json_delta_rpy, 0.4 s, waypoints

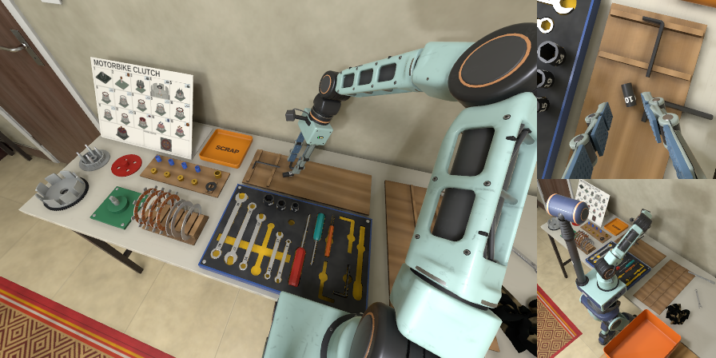R 520 226 81, -15 26 -95, 86 50 0, 45. Base. Camera -9 157 679, 58 18 -80, 30 -96 0

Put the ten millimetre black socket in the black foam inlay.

{"arm": {"position": {"x": 4.2, "y": 0.8, "z": -40.3}, "rotation": {"roll": 15.1, "pitch": 8.4, "yaw": 1.3}, "grip": 0.18}, "base": {"forward": -0.1, "left": 0.0, "turn_left": 0.0}}
